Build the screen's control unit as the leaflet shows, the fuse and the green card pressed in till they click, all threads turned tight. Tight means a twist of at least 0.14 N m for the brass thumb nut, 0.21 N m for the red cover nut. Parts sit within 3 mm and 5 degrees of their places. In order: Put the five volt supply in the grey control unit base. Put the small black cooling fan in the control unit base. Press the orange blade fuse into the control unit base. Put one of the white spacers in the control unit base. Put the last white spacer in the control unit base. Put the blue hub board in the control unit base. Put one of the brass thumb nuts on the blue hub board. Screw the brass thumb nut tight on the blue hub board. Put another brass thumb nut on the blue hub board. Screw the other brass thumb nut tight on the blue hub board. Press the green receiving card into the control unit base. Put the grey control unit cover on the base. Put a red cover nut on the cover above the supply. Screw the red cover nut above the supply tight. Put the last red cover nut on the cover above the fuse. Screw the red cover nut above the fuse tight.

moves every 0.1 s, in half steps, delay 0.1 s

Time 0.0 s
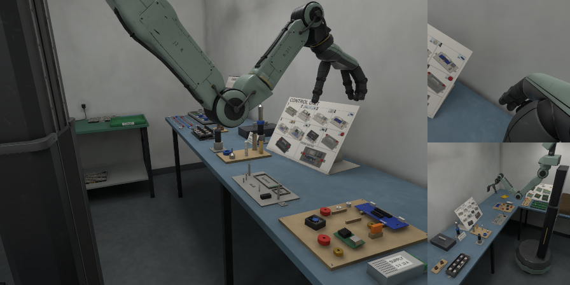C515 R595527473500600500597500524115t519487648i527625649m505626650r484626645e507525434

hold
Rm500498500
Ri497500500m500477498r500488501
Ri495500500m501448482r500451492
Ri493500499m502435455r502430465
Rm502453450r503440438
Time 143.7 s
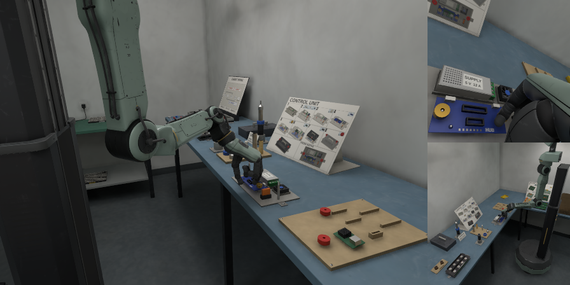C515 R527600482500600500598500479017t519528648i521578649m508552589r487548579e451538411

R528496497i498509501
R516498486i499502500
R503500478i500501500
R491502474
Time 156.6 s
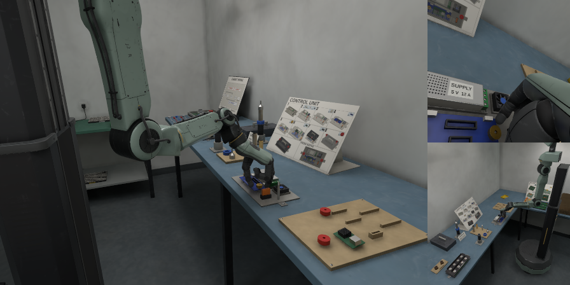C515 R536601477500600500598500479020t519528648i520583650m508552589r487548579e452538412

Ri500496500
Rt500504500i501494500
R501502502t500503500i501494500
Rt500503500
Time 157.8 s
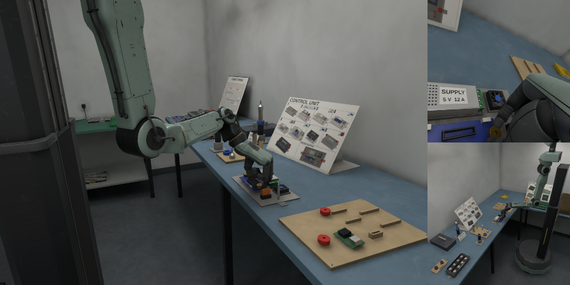C515 R536601477500600501590500457005t519538648i522572650m508552587r487548577e455538416

R498502501498558501500t504519494m500500496r500500497
R498500501498558501500m500500496r500500497
R497500499499560503500t508519494m500500496r500500497
R497500499499560503500t510519494m500500496r500501497
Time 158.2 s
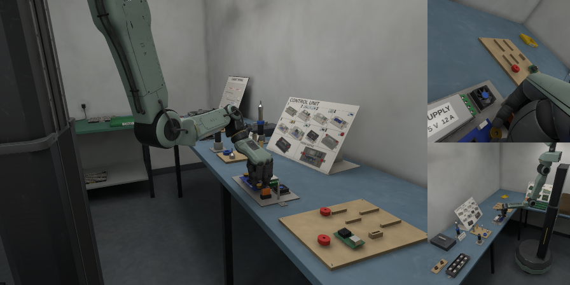C515 R537601477501600500563500422004t514539647i523572650m508552582r487548573e462536427

R498500501499560503500t511519494m500500496r500501497
R497500499501556502500
R497500499501534502500m500501498r500501497
R498500501499512503500
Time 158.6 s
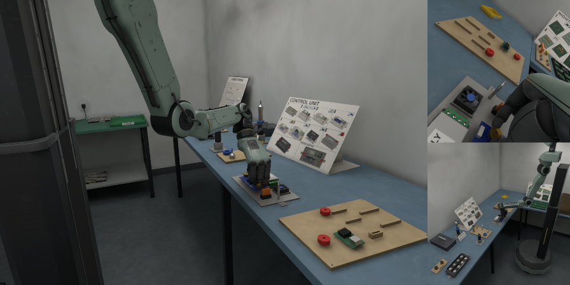C515 R536601477500600500526500403004t514539648i523571650m508553577r487550570e472531438

Rt513519494i502480493m500502498r500501498
hold
R500500500500500500500t514519494r500502499
hold
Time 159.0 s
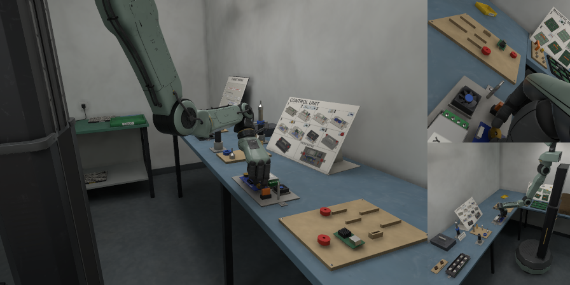C515 R536601477500600499525499403005t515539648i523571650m508554576r487551568e472531439

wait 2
Rt512517495i501483494
R498500501t505507499i500493498
Rt500499500i500501500
R499500503501504502500
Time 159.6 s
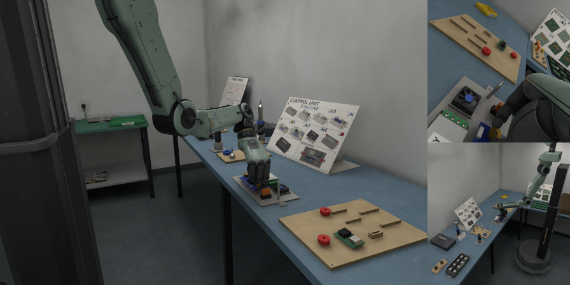C515 R536601477500600499526499403006t515538648i523572650m508555575r487552567e472531439

hold
Rt501499500i500500499
Rt501497500i500501500
Rt501495500i500503500
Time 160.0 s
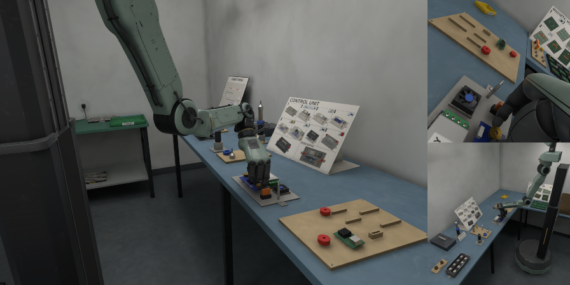C515 R536601477499600500524500403009t515537648i523574650m508555575r487552567e473531439

Rt500497500i500503500
Rt500499500
R499500498500498500500t501501500i499502500m500499503r500499502
R499492498500490500500t502501501i498501500m500499507r500497507
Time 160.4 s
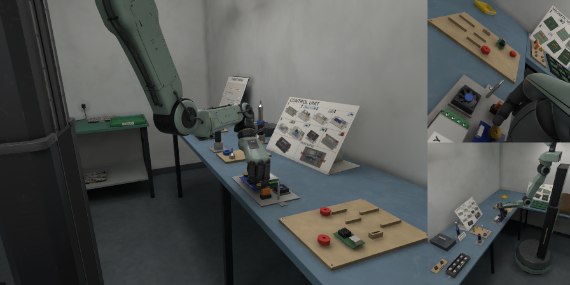C515 R536601477499600500525500403014t515533648i523578650m508554576r487552567e473531439

R500480500500478500500t503500501i498501500r500497508
R500468500502464499500m500500507r500497508
R500458500502454499500t502500500m500501504r500499506
R499460498499456498500i499500500m500500503
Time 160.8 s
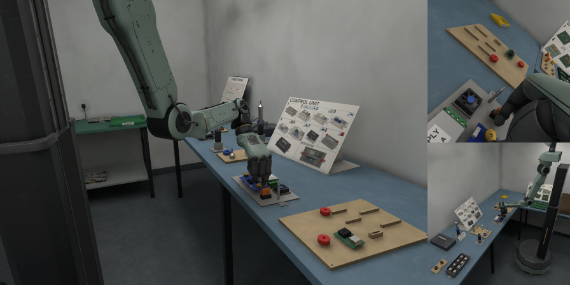C515 R536594477499600500548501412014t518533649i521579650m508554585r487548577e467534433

R500468500499464498500m500500503
R500482500500478500500r500500501
R500494500500492500500m500500502
Rm500500502
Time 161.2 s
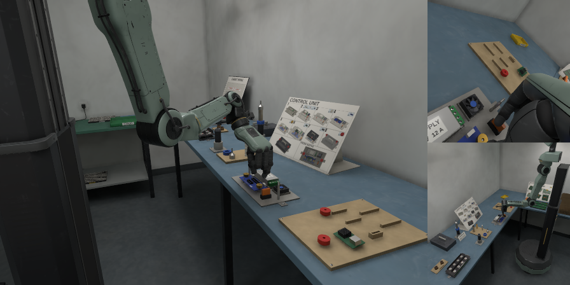C515 R536590477499600500563500422013t519534649i520579650m508553587r487548579e464535429

hold
R500498500t501499500m499499502
R504484494500496500500t501497500i500503500
R509468484500492500500
R523470456497482499500t500498500
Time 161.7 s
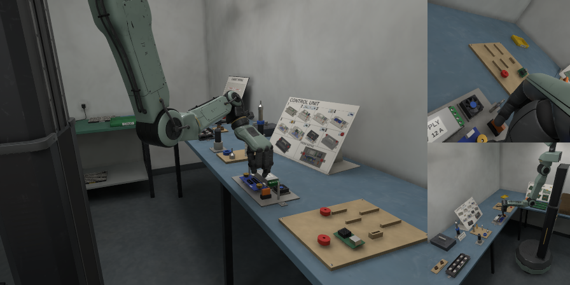C515 R537587476500600500564500424015t520532649i520580650m508552590r487548579e463536427

R538482426497468497500
R545494408496460495500
R548500405496458495500
R548506407497460492500
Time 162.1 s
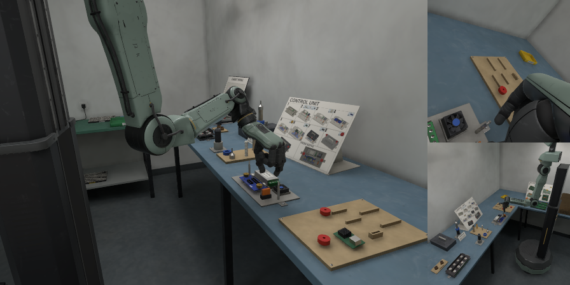C515 R545584460501600498581498442017t520531649i521582650m507552590r487548579e455538414

R547508410497460492500
R543508415497462492500
R540508421499466492500
R539508423500466494500
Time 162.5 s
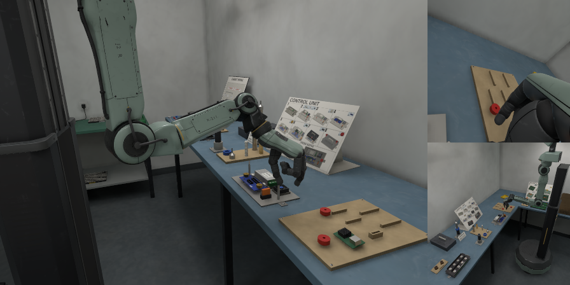C515 R554585443505600498593495465017t520531649i521582650m507552590r487548579e448538408

R538508426498468494500
R537506428497470492500
R535508431500470494500
R533508431500470494500
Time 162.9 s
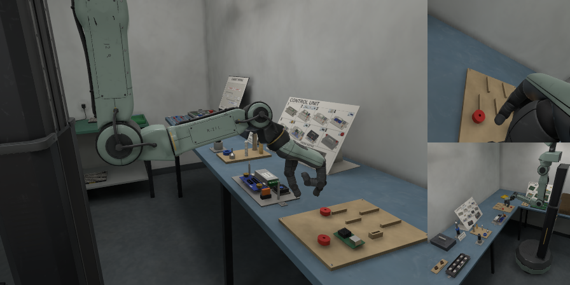C515 R563586427509600499599491489017t520531649i521582650m507552590r487548579e444538408

R534506433500472494500
R534504433500472494500
R536506433501472496500
R534506433501472496500
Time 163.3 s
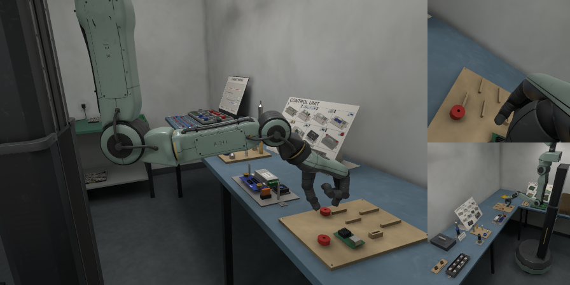C515 R570588413513599502599487511017t520531649i521582650m507552590r487548579e448538409

R529504443499476496500
R523504456499482498500
R512502475499490498500
hold
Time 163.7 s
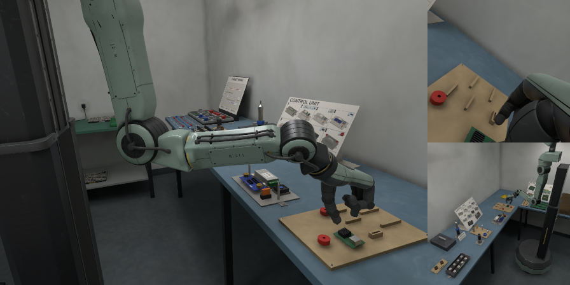C515 R578589400515599505594484530017t520531649i521582650m507552590r487548579e459538406

hold
R499500503500500500500
R500500500
hold
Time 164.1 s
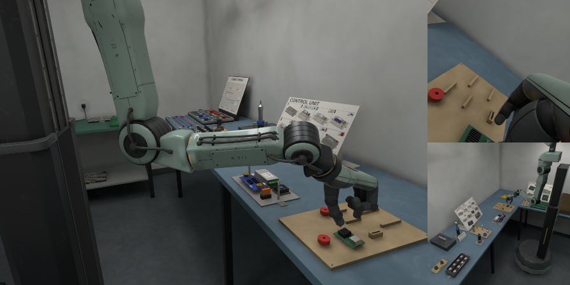C515 R577589399515599505594484531017t520531649i521582650m507552590r487548579e459538406

hold
hold
R502518506
R503536509
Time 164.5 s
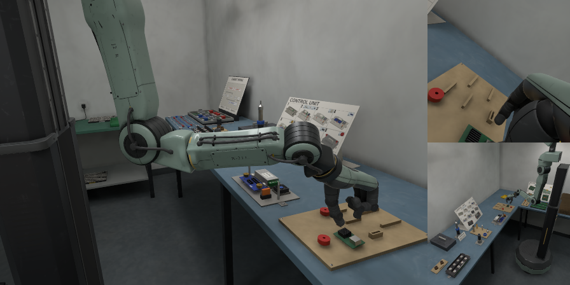C515 R577589399515599505594484531017t520531649i521582650m507552590r487548579e459538406

R504542511
R503540509
R501534510
R501526508
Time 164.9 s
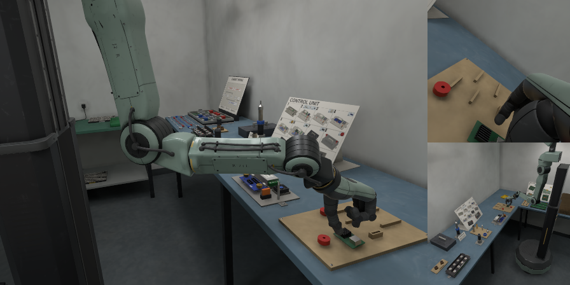C515 R578597401515599505594485531017t520531649i521582650m507552590r487548579e460537406

R501514504
hold
hold
hold
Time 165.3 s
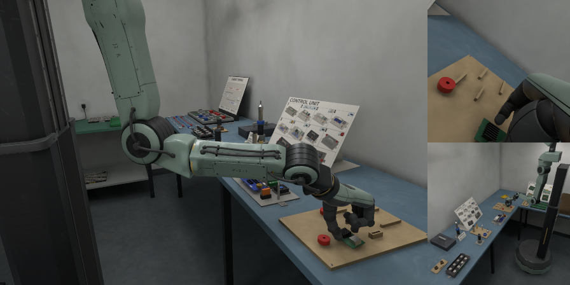C515 R579601402515599505594484531017t520531649i521582650m507552590r487548579e461537406

Rt500504500i500496500
Rt500505500i500494500
Rt500505500i500494500
Rt500504500i501494500
Rt500504500i501494500
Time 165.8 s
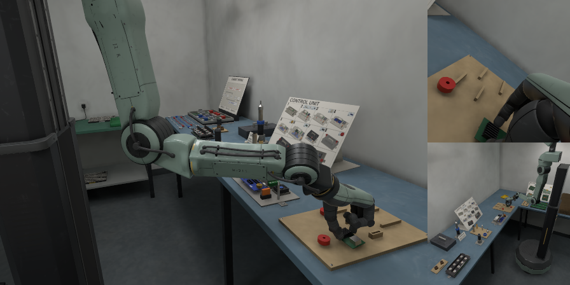C515 R579601402515599505594484531010t520536649i521576650m507552590r487548579e460537406

Rt500499500i500498500
Rt500507498i501492497m500500499r500500499
Rt501515495i502485494m501500496r500500497
Rt502521493i503481493r500500496
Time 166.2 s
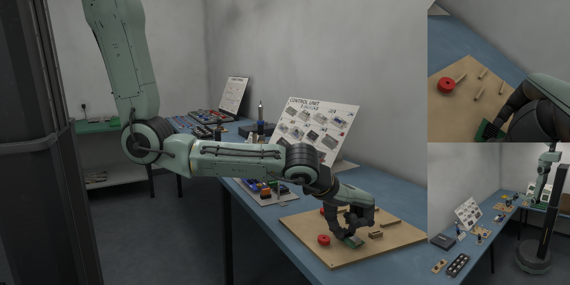C515 R579601402515599505594484531008t520536649i521573650m507552589r487548579e460537406

Rm500500496
R500500500t502519494i503481493m500500496r500500497
Rm500500496r500500497
Rm500500496r500500497
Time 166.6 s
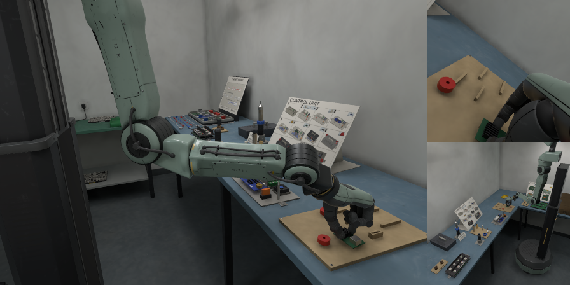C515 R578601402515599505594484531006t519538648i521573650m508553584r487548575e460537406

Rm500500496r500501497
Rm500500496r500501497
R500492500
R500476500m500501497r500501497
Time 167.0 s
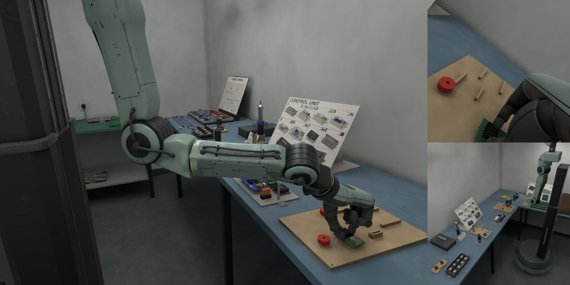C515 R579600402515599505594484530006t519538648i521573650m508553578r487549570e460537406

R499460503
R498450505
R486450526m500500499r500502499
R471456557499500503500
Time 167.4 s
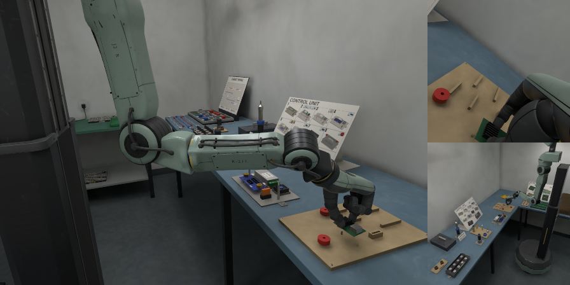C515 R577590405515599505594484530006t519538648i521573650m508554576r487550568e458538407

R458466582498500505500
R454476592499500504500
R452486595499500504500
R450492595499500504500
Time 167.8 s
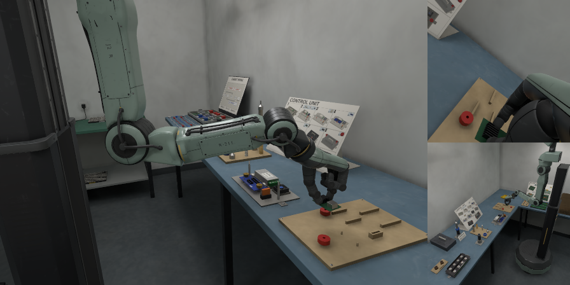C515 R569585421513599503594487530006t519538648i521573650m508554576r487552568e450538409

R450494595499500504500
R452494595501500504500
R450494595501500504500
R450494595500500506500
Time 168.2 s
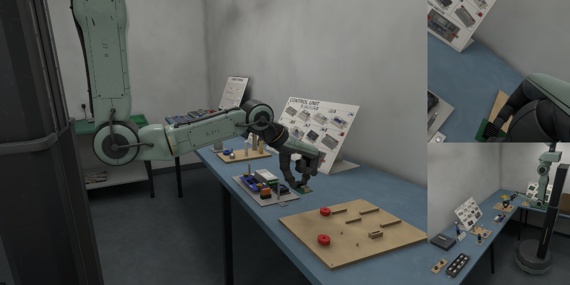C515 R556583445509600502595491530006t519538648i521573650m508554576r487552568e441538407

R452492595
R453494597502500506500
R450496595500500506500
R450494595499500504500t503519494
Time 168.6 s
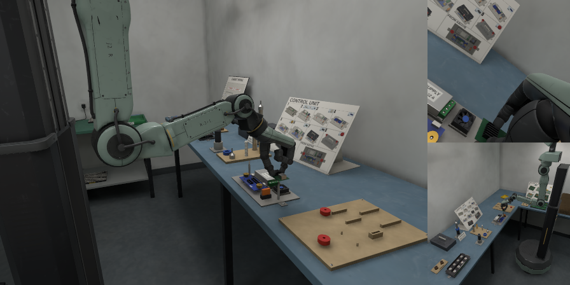C515 R545582466506600501596494529006t519538648i521573650m508554576r487552568e443538405

R453498597499500504500
R452508595500500506500
R458526586
R465548571501500504500
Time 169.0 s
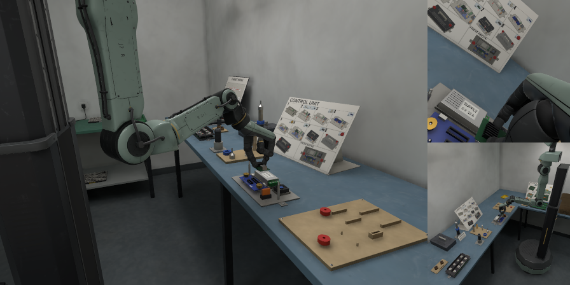C515 R536583484504600500596496528006t519538648i521573650m508554576r487552568e448538408

R476558546501500504500
R489554518
R499538503
hold
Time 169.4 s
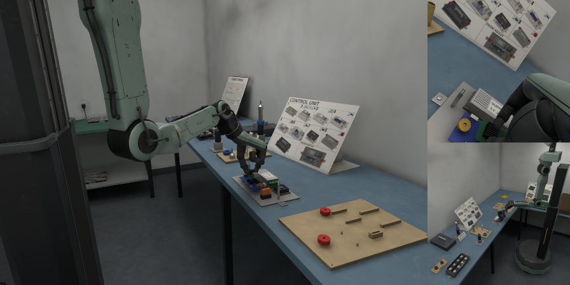C515 R532595493502600500596498528006t520538648i521573650m508554576r487552568e451538411

R499504498
hold
R500500500
R500500500
R502504499
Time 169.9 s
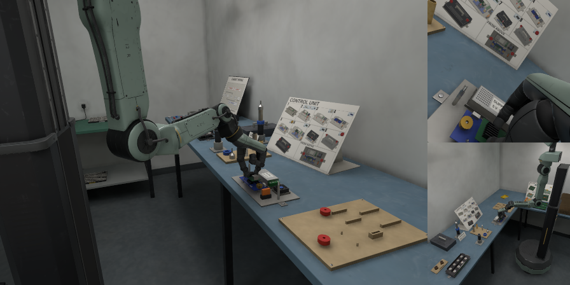C515 R532596492502600500596498528006t520538648i521573650m508554576r487552568e451538411

R500508500500498500500
R500510500
R500512500
R500510500
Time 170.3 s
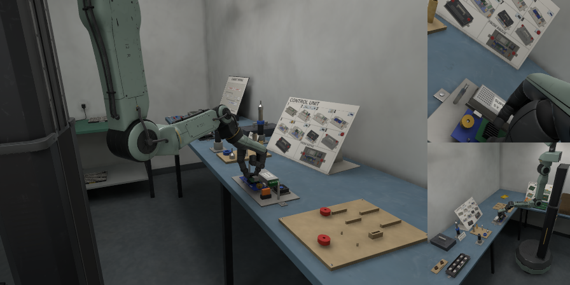C515 R532597492502600500596498529006t520538648i521573650m508554576r487552568e451538411

R500500500
Rt504519494
hold
hold
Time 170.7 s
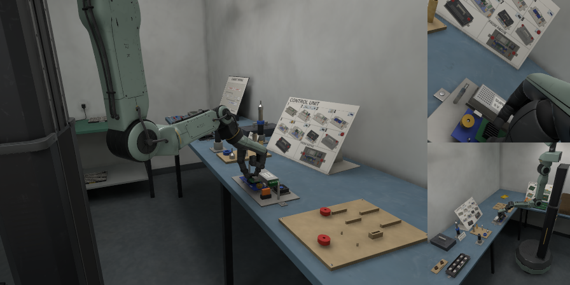C515 R532597492502600500596498529006t520538648i521573650m508554576r487552568e451538411

hold
hold
R499512498503500501500
R501522497507500502500t504528490i505473489
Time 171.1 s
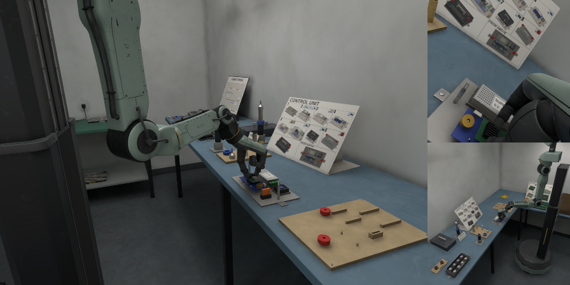C515 R532597492502600500596498529006t520538648i521573650m508554576r487552568e451538411

R499530498t505531488i506470487
R497538499t503532488i506469486
R498542501i506468486
R498538501
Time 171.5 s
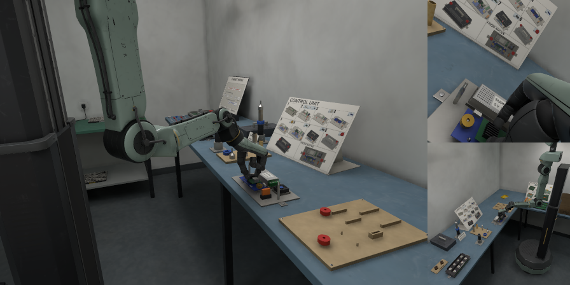C515 R532599492502600505596497529006t520538648i521572649m508554576r487552568e450538410

hold
R498536501
R498522501493500504500
R499508503491500503500
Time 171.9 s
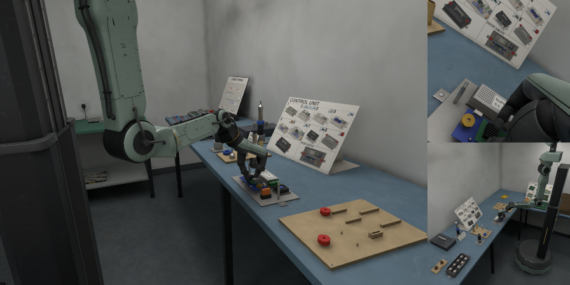C515 R532599492503600504596496529006t520537648i521572650m508554576r487552568e450538410

R499504503
hold
hold
R500500500500500500500
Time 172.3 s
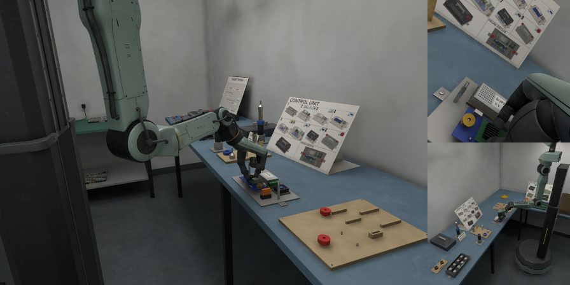C515 R532599492502600501596498528006t519537648i521572650m508554576r487552568e451538411

hold
hold
hold
Rt503527490i505473488
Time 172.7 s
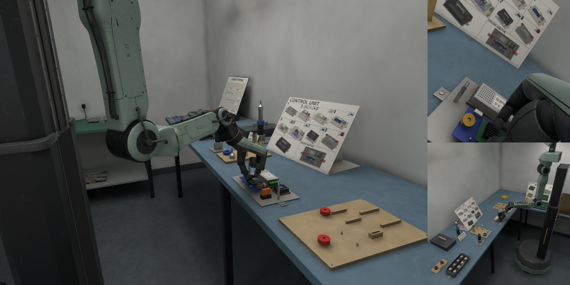C515 R532599492503600501596497528006t519538648i521572650m508554576r487552568e450538410

R500502500t501512497i502488496
R499504503498498501500t499500500i499500500
R499506503t499499500i499501500
R500506500499500503500i500501500
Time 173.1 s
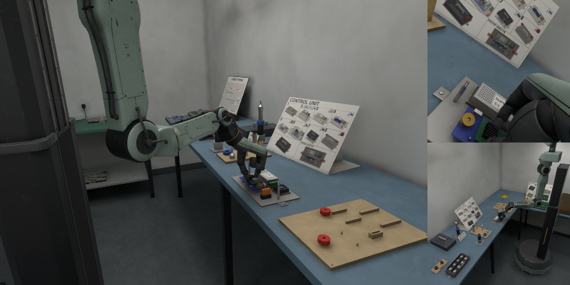C515 R532599492503600501596497529007t519537648i521573650m508554576r487552568e451538411

R500504500t500499500
Rt500498500i499502500
Rt501495500i499504500
hold
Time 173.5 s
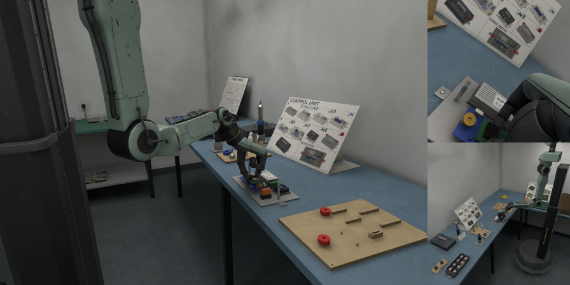C515 R532599492502600500596498529010t519535648i521575650m508554576r487552568e451538411

Rt501496500i499504500
hold
R501484496t500501500
R502464493t500500501i500502500m500499506r500498506
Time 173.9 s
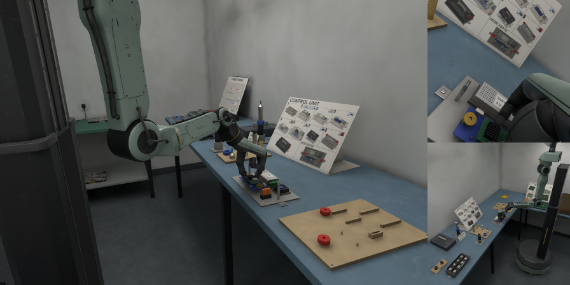C515 R532599492502600500596499529016t520531648i520579650m508554576r487552568e451538411

R501452491t500504500i500496499m500499513r500497511
R501450491t500501500i500499500m500499513r500497511
R502464493t500501500i500500501
Ri500502500
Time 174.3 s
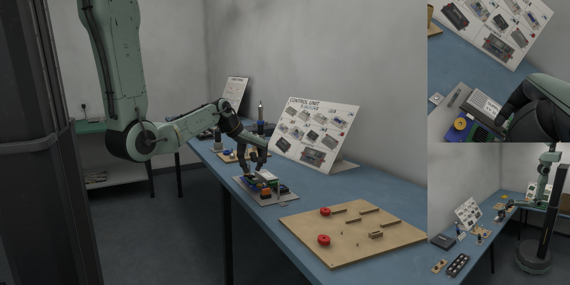C515 R532589490502600500596498529013t520533649i520578650m508552589r487548579e450538410

hold
hold
R500478500t500499500i500502500
R500452500t500496500i499505501
